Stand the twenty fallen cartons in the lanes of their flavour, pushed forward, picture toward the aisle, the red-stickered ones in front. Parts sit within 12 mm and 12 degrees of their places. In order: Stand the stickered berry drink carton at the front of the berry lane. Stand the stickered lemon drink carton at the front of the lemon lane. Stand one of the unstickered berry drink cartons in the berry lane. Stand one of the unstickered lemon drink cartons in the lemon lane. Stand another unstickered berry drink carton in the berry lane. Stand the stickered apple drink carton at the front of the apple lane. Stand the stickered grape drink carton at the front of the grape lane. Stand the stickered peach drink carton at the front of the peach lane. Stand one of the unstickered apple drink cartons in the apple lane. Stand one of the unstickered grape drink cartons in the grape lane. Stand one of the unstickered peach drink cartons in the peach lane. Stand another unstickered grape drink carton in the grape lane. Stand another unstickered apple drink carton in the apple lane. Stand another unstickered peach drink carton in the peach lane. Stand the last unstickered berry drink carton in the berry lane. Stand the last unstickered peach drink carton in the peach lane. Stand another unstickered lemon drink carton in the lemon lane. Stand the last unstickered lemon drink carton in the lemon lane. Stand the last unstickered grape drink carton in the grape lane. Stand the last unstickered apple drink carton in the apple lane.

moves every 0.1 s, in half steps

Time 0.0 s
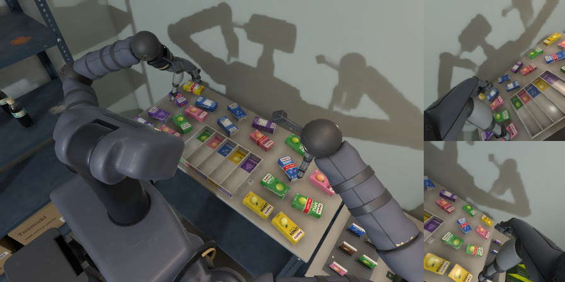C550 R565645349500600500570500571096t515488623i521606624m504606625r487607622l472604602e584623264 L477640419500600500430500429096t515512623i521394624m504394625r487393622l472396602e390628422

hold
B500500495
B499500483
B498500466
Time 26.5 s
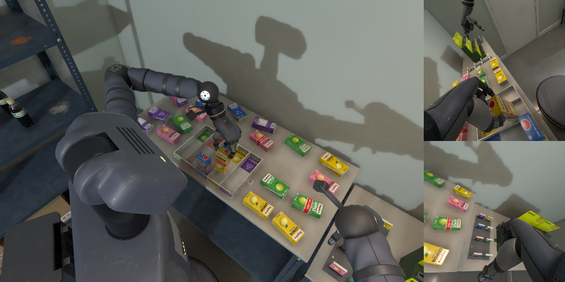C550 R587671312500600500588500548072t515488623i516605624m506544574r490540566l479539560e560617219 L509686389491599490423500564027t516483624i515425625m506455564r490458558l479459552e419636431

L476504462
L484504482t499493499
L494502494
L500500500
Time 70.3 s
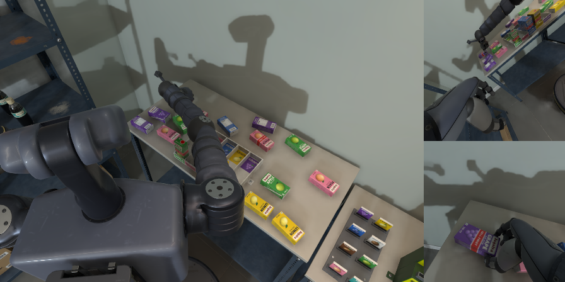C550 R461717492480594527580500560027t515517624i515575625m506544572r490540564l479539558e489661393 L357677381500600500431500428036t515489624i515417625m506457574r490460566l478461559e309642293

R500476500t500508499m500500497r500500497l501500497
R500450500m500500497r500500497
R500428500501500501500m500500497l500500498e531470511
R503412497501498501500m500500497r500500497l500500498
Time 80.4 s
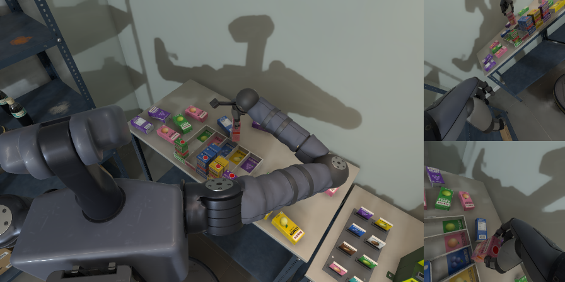C550 R519685426501600500491500600027t515518624i515575625m506545564r490542557l479541552e578652346 L357677381500600500431500428036t515489624i515417625m506457574r490460566l478461559e309642293

R425502482501440501500
R423502481499440501500
R421502481499440501500
R419502477500440500500
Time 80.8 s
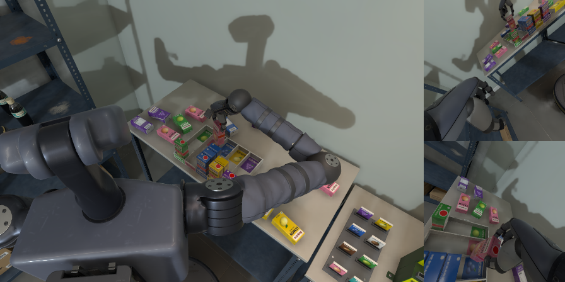C550 R502685422500600500448500585027t515518624i515575625m506545564r490543557l479541552e575654350 L357677381500600500431500428036t515489624i515417625m506457574r490460566l478461559e309642293

R422502465500442500500
R426500450500446500500e487506521
R436500440499466501500
R446502441500488503500
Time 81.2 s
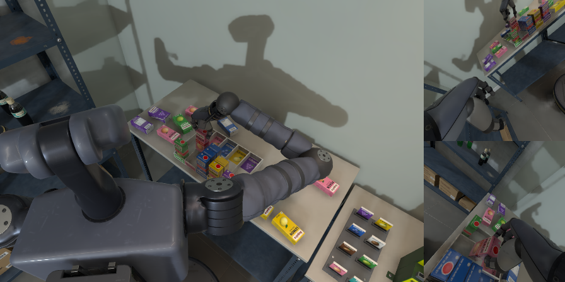C550 R488686413501600500424501565027t515518624i515575625m506545564r490543557l479541552e572657355 L357677381500600500431500428036t515489624i515417625m506457574r490460566l478461559e309642293

R457504449
R469502463500500500500
R483500480
hold
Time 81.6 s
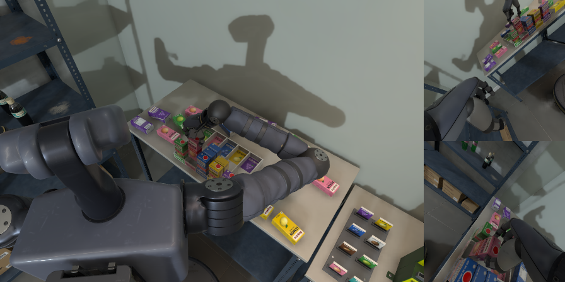C550 R481687404500600500423500564027t515518624i515575625m506545564r490543557l479541552e571658357 L356677381500600500431500428036t515489624i515417625m506457574r490460566l478461559e309642293

hold
hold
R501510499499500501500
R501522496497500503500
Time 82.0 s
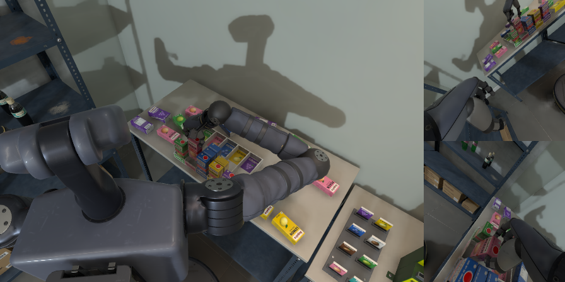C550 R481688404499600499423500564027t515518624i515575625m506545564r490543557l479541552e571658356 L357677381500600500431500428036t515489624i515417625m506457574r490460566l478461559e309642293

R496528490496502504500
R489526486496502504500
R484522482497500503500
R483516483499498501500
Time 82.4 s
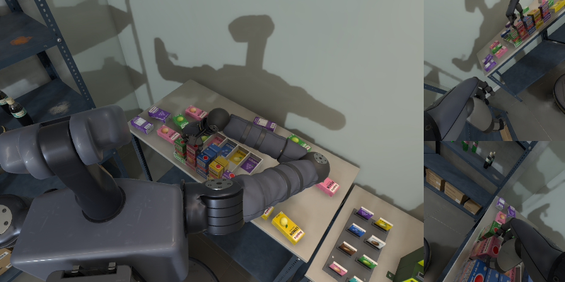C550 R479694401497600497424500565027t515518624i515575625m506545564r490543557l479541552e571661355 L357677381500600500431500428036t515489624i515417625m506457574r490460566l478461559e309642293

R487512487499500501500
R496514493t501505500i501495500
R500514497t500502500i500498500
R501512499t500499500i500501500
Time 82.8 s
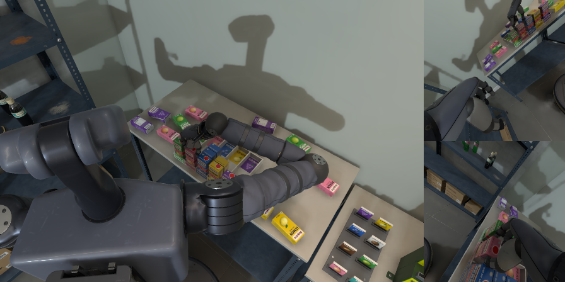C550 R478696399496600496424500565028t515517624i515575626m506545564r490543557l479541552e571662354 L357677381500600500431500428036t515489624i515417625m506457574r490460566l478461559e309642293

Rt500498500i500502500
R500504500t500497500i500504500
hold
hold
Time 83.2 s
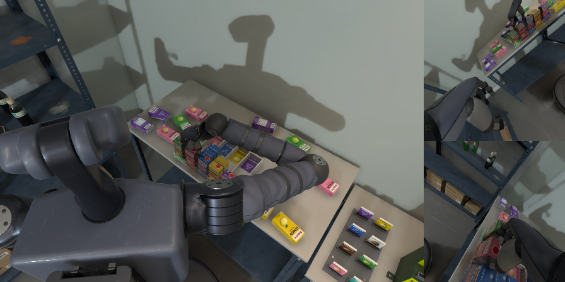C550 R478696399496600497424499565031t515515624i515576626m506545564r490543557l479541552e571662354 L357677381500600500431500428036t515489624i515417625m506457574r490460566l478461559e309642293

Rt500498500i500504500
hold
R499488501i500504500
R497464506i500505500
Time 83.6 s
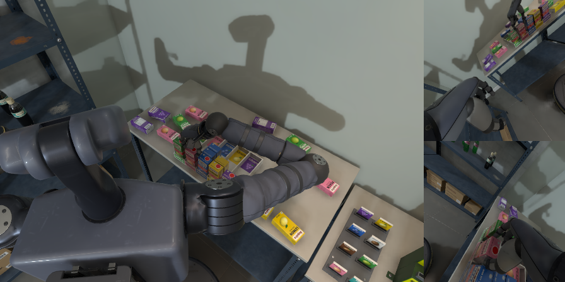C550 R478695399496600496424500565033t515513624i515579626m506545564r490543557l479541552e571662354 L357677381500600500431500428036t515489624i515417625m506457574r490460566l478461559e309642293

R496452518499510499500
R496454533500526500500m500500501r500500501l500500501
R492468545501540499500t500498500i500502500m500499505r500500503l500500502
R489482557501552499500m500500506r500500504l500500503
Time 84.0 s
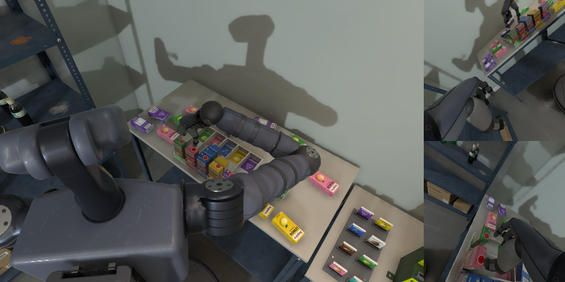C550 R477687406496600497436500577035t514513624i515582626m506544565r490542558l479541553e567661361 L357677381500600500431500428036t515489624i515417625m506457574r490460566l478461559e309642293

R489492562501556499500m500500506r500498506l501498505
R489498562501558499500m500500505
R489502559500560497500m500499504l500499502
R489508557500560497500r500500502l500500502e441506551
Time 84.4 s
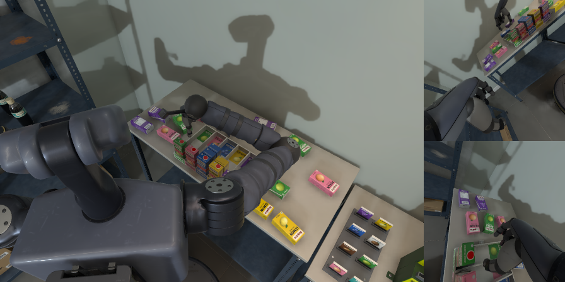C550 R474686421496600499481501598037t515511624i515583626m506544573r490540564l479540558e555664372 L357677381500600500431500428036t515489624i515417625m506457574r490460566l478461559e309642293

R491512555501558499500r500500502l500500502
R491516552501558499500m500500501
R489522551500558497500
R491526550500558497500
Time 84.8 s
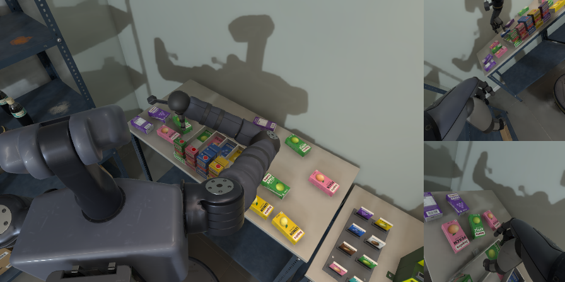C550 R472690432497600500525501597037t515511624i515583626m506543574r490540566l479539560e541666382 L357677381500600500431500428036t515489624i515417625m506457574r490460566l478461559e309641293

R492532548500558497500
R492536545500558497500
R490542544500558497500e429510523
R492548542500558497500e428512519
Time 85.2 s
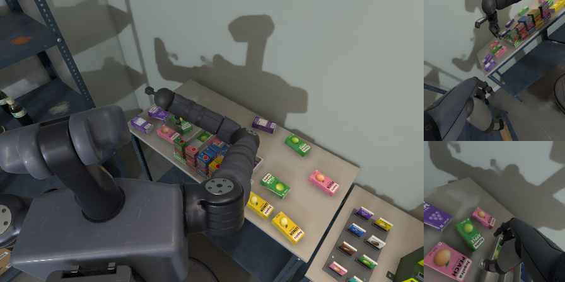C550 R470698443499600500564501577037t515511624i515583626m506543574r490540566l479539560e526669387 L357677381500600500431500428036t515489624i515417625m506457574r490460566l478461559e309641293

R493554535500554497500e435516512
R495558526500544500500
R499550516500528500500
R500540508
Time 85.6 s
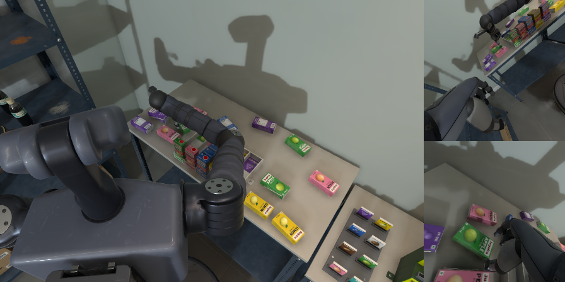C550 R469710448500600499583501556037t515511624i515583626m506543574r490540566l479539560e514673388 L356677381500600500431500428036t515489624i515417625m506457574r490460566l478461559e309642293

R500526503
hold
R500500500500500500500
hold
hold
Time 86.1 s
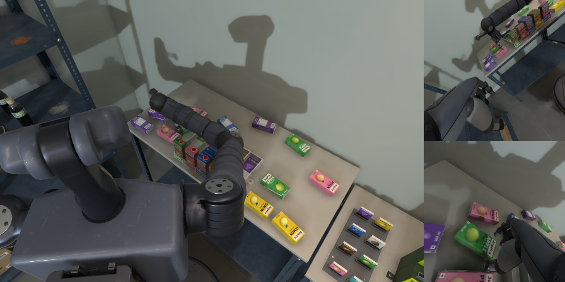C550 R469712448500600500583500556037t515511624i515583626m506543574r490540566l479539560e513674388 L356677381500600500431500428036t515489624i515417625m506457574r490460566l478461559e309642293

Re509484506
Re514462514
Re519448518
Re516444518
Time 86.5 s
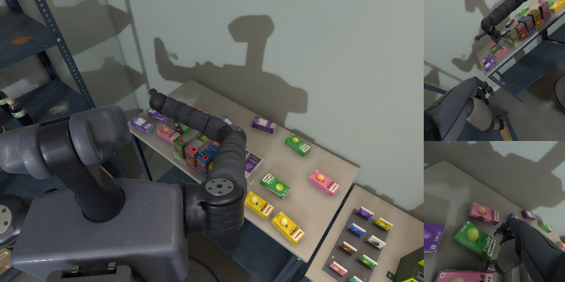C550 R469712448500600500583500556037t515511624i515583626m506543574r490540566l479539560e516667390 L357677381500600500431500428036t515489624i515417625m506457574r490460566l478461559e309642293

Re511442517
Re507442515
Re502440516
Re497438514
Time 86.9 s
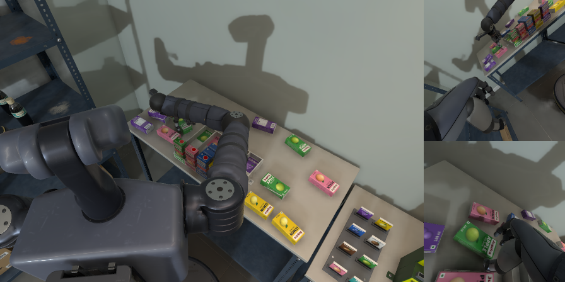C550 R469712448500600500583500556037t515511624i515583626m506543574r490540566l479539560e517655394 L357677381500600500431500428036t515489624i515417625m506457574r490460566l478461559e309642293

Re494438511
R499500499e492438509
Re489440506
Re490458504 Le500492500
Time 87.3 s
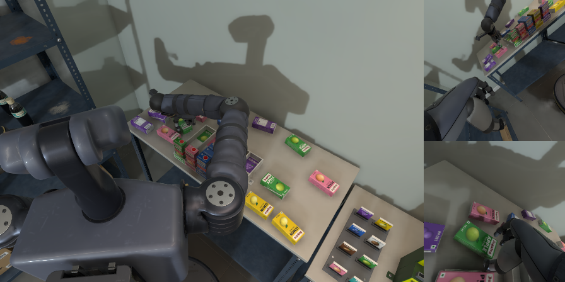C550 R469712448500600500583500556037t515511624i515583626m506543574r490540566l479539560e515642396 L356677381500600500431500428036t515489624i515417625m506457574r490460566l478461559e309641293

R501498501
hold
hold
hold
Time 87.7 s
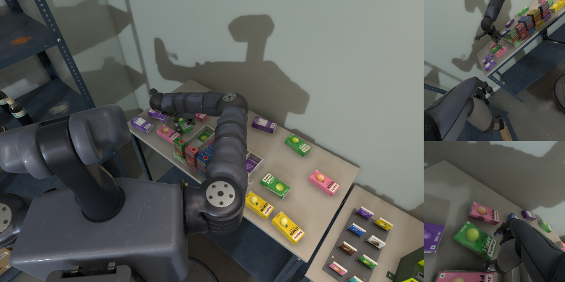C550 R469712448500600500583500556037t515511624i515583626m506543574r490540566l479539560e515639396 L357677381500600500431500428036t515489624i515417625m506457574r490460566l478461559e309641293

R500508497
R499514496501500499500t500504500i500496500
R499518499t500505500i500495500
R500516500
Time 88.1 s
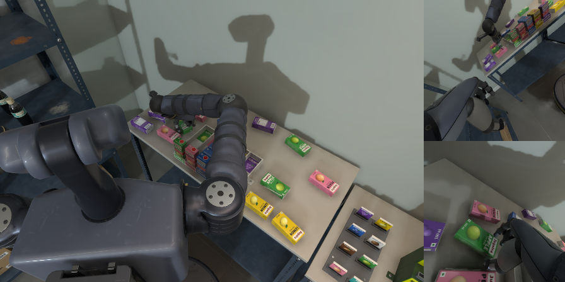C550 R469715447500600500583500556033t515514624i515580626m506543574r490540566l479539560e514641396 L357677381500600500431500428036t515489624i515417625m506457574r490460566l478461559e309641293

R500512500t500504500i500495500
R500506500t500503500i500495500
Rt500503500i500499500
Rt501500500i501498500
Rt501504499i501494499m500500499r500500499l500500499
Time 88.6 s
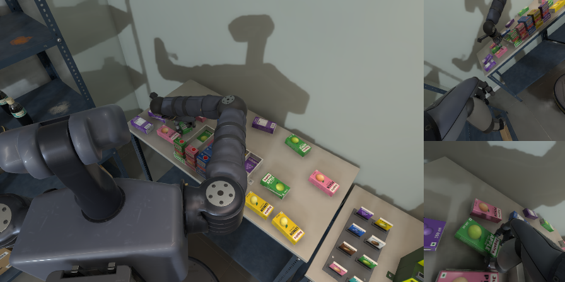C550 R469716448501600500583499556028t515517624i515576626m506543574r490540566l479539560e514642396 L356677381500600500431500428036t515489624i515417625m506457574r490460566l478461559e309641293

Rt501506499i501491499m500500497r500500497l500500497
R500496500t500507499
R499476499t500508499m500500497r500500497
R500452500m500500497r500500497l501501498
R501428499m500500497l501501498e511456497
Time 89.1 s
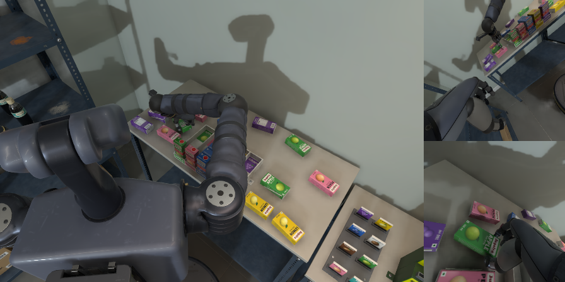C550 R468713448500600500583500556027t515517624i515575625m506543571r490540563l479539557e515640396 L357677381500600500431500428036t515489624i515417625m506457574r490460566l478461559e309641293

R501412499500498500500m500500497r500500497l501501498e516448496
R501410496500486500500m500500497r500500497l500500498e524450493
R503420491500470500500e538448487
R504438490500456500500m500500497r500501498l500500498
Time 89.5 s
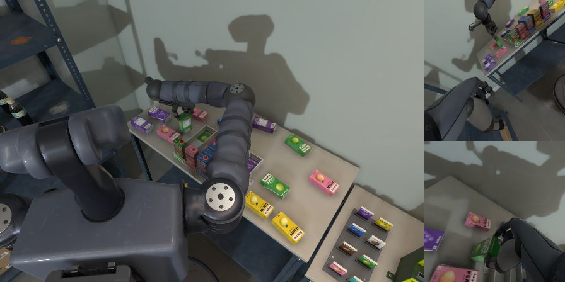C550 R469695447500600500578500562027t515517624i515575625m506544567r490540559l479540554e520628395 L356677381500600500431500428036t515489624i515417625m506457574r490460566l478461559e309641293

R506456489500446500500
R506470483500440500500
R507478479500440500500m500501499r499501499l500501499
R508486474499440501500e568490468
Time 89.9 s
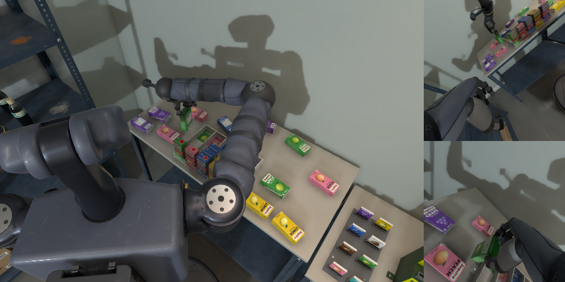C550 R470686443501600501542499591027t515517624i515575625m506544565r490541558l479541552e534624390 L357677381500600500431500428036t515489624i515417625m506457574r490460566l478461559e309641293

R510488473499440501500e563494467
R511492472500442500500e562502466
R510496473500442500500e562502463
R510498473500444500500
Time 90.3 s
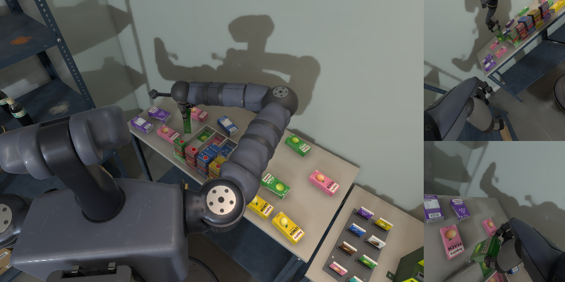C550 R472685437500600500498500600027t515517624i515575625m506544564r490542557l478541552e547623382 L357677381500600500431500428036t515489624i515417625m506457574r490460566l478461559e309641293

R510500473500446500500
R508502474500450500500
R508500477500452500500
R508500477499454501500
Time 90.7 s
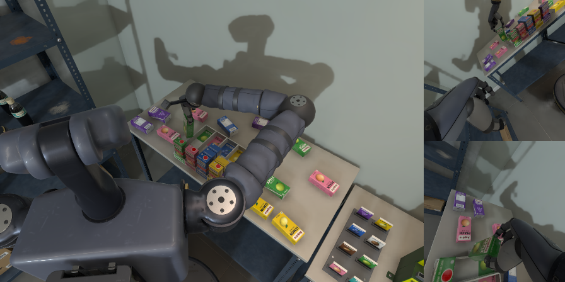C550 R474685432500600501460500592027t515517624i515575625m506544564r490542557l478541552e557626375 L357677381500600500431500428036t515489624i515417625m506457574r490460566l478461559e309641293

R507502476499458501500e528504474
R505502477500460500500e521500479
R505500477500462500500
R504500479500466500500
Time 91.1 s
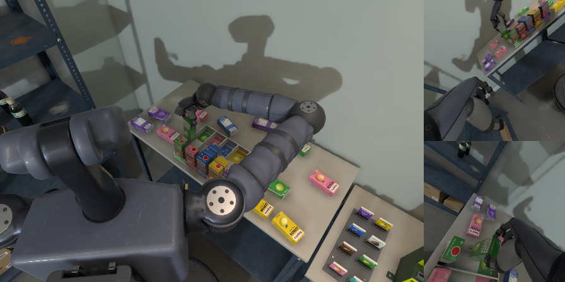C550 R475685428500600501437499578027t515517624i515575625m506544564r490542557l478541552e562626371 L357677381500600500431500428036t515489624i515417625m506457574r490460566l478461559e309641293

R503502477500470500500
R500506469499480499500
R497506463500492500500
R496504473500498500500
